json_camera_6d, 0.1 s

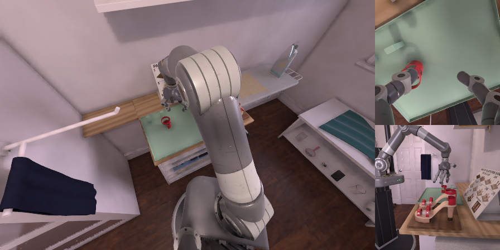R -70 -100 820, 3 55 83, 100 3 -6, 70, tips 0 -47 175, 30 125 157, 0 46 178, -30 125 157. Camera 756, 0 -57 -82
{"arm": {"position": [-0.070, -0.100, 0.820], "rotation": [0.054, -0.833, 0.551, 0.998, 0.027, -0.058], "gripper": 0.070, "thumb": [0.000, -0.047, 0.175], "index": [0.030, 0.125, 0.157], "middle": [0.000, 0.046, 0.178], "ring": [-0.030, 0.125, 0.157]}}

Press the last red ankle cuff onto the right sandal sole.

{"arm": {"position": [-0.115, -0.070, 0.821], "rotation": [0.020, -0.824, 0.567, 1.000, 0.002, -0.031], "gripper": 0.071, "thumb": [0.000, -0.047, 0.175], "index": [0.030, 0.125, 0.157], "middle": [0.000, 0.046, 0.178], "ring": [-0.030, 0.125, 0.157]}}
